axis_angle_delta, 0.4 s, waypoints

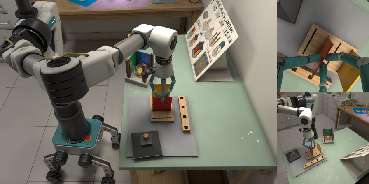R 563 -160 958, 0 0 -100, -11 99 0, 9, tips 0 -11 199, 9 5 199, -10 6 199. Base. Camera 580 -836 1705, -12 68 -72, 99 12 -4

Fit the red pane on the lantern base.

position: 0.0 0.0 0.0; gripper: 0.1; thumb: 0.0 0.0 0.0; index: -0.2 -0.2 0.0; middle: 0.5 -0.4 0.0
base: 0.0 0.0 0.0
